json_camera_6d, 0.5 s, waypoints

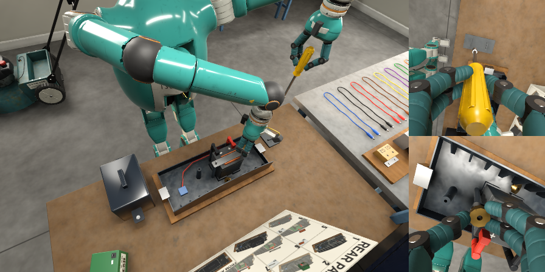R 143 36 694, -7 58 81, -56 65 -51, 15, tips 0 -15 145, 12 17 146, -12 16 146. L 304 -224 624, -6 55 83, 61 68 -41, 13, tips 0 16 145, 12 -12 145, -12 -16 146. Base. Camera 742, 6 -55 -83
{"right": {"position": [0.143, 0.036, 0.694], "rotation": [0.825, 0.493, -0.276, -0.560, 0.652, -0.510], "gripper": 0.015, "thumb": [0.000, -0.015, 0.145], "index": [0.012, 0.017, 0.146], "middle": [-0.012, 0.016, 0.146]}, "left": {"position": [0.304, -0.224, 0.624], "rotation": [0.792, -0.479, 0.378, 0.607, 0.681, -0.408], "gripper": 0.013, "thumb": [0.000, 0.016, 0.145], "index": [0.012, -0.012, 0.145], "middle": [-0.012, -0.016, 0.146]}, "base": [0.000, 0.000, 0.000]}

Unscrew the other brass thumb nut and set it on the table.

{"right": {"position": [0.141, 0.035, 0.694], "rotation": [0.867, -0.381, 0.320, 0.495, 0.722, -0.484], "gripper": 0.000, "thumb": [0.000, -0.006, 0.141], "index": [0.012, 0.008, 0.144], "middle": [-0.012, 0.007, 0.143]}, "left": {"position": [0.304, -0.224, 0.625], "rotation": [0.792, -0.479, 0.378, 0.607, 0.682, -0.407], "gripper": 0.000, "thumb": [0.000, -0.005, 0.135], "index": [0.012, 0.001, 0.139], "middle": [-0.012, 0.005, 0.137]}, "base": [0.000, 0.000, 0.000]}
